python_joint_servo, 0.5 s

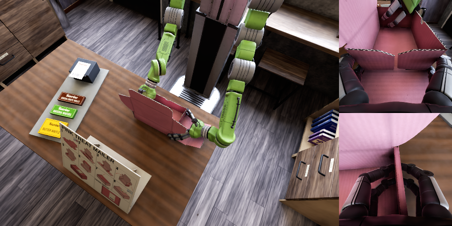R joints -17 -38 82 41 -10 -47 131, 590 -108 30, 74 -3 -67, -3 -100 2, 3, tips 18 -6 141, 18 13 144, -18 14 143, -18 -5 140. L joints 16 13 46 10 100 -115 13, 541 106 26, 3 -91 -42, -100 -3 0, 126, tips 19 85 139, 18 -85 138, -18 -83 141, -18 84 140. Torso joints 685. Base. Camera 899 242 880, -40 -21 -89, -52 85 3
right.servo_j([-0.288, -0.666, 1.427, 0.715, -0.169, -0.818, 2.289])
right.gripper.move(0.003)
right.move_thumb(0.018, -0.006, 0.141)
right.move_index(0.018, 0.013, 0.144)
right.move_middle(-0.018, 0.014, 0.143)
right.move_ring(-0.018, -0.005, 0.140)
left.servo_j([0.288, 0.233, 0.799, 0.180, 1.743, -2.010, 0.231])
left.gripper.move(0.126)
left.move_thumb(0.019, 0.085, 0.139)
left.move_index(0.018, -0.085, 0.138)
left.move_middle(-0.018, -0.083, 0.141)
left.move_ring(-0.018, 0.084, 0.140)
torso.move(0.685)
base.move(0.000, 0.000, 0.000)

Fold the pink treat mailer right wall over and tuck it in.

right.servo_j([-0.253, -0.671, 1.366, 0.710, -0.154, -0.654, 2.166])
right.gripper.move(0.000)
right.move_thumb(0.018, -0.005, 0.140)
right.move_index(0.018, -0.005, 0.136)
right.move_middle(-0.018, 0.002, 0.138)
right.move_ring(-0.018, 0.000, 0.138)
left.servo_j([0.281, 0.277, 0.754, 0.166, 1.739, -2.025, 0.218])
left.move_thumb(0.018, 0.081, 0.141)
left.move_index(0.018, -0.073, 0.144)
left.move_middle(-0.018, -0.056, 0.149)
left.move_ring(-0.018, 0.060, 0.149)
torso.move(0.684)
